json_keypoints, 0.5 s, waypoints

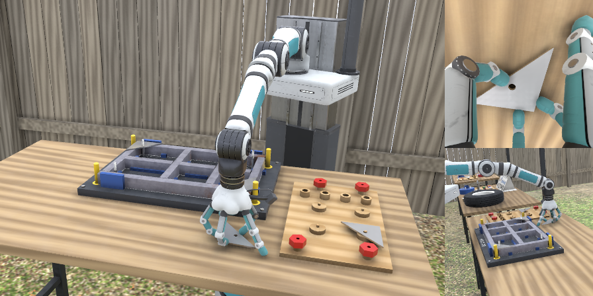R 760 234 -15, 0 0 -100, 92 -40 0, 52, tips 0 -34 135, 101 -33 139, 20 27 134, -20 27 134, -105 -34 136. Base. Camera 1562 786 597, -76 -55 -35, -59 80 2
{"arm": {"points": [759.6, 233.8, 105.1, 726.9, 248.2, -14.9, 792.3, 219.4, -14.9], "thumb": [0.0, -33.8, 135.3], "index": [101.1, -32.8, 139.1], "middle": [20.1, 27.0, 134.2], "ring": [-20.1, 27.1, 134.2], "little": [-105.4, -34.4, 135.8]}, "base": [0.0, 0.0, 0.000]}

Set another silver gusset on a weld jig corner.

{"arm": {"points": [759.1, 233.8, 109.9, 733.4, 245.0, -10.1, 785.2, 222.2, -10.0], "thumb": [0.0, -26.7, 131.4], "index": [97.0, -31.1, 141.3], "middle": [16.1, 22.0, 131.2], "ring": [-16.1, 22.1, 131.2], "little": [-100.6, -32.9, 139.5]}}
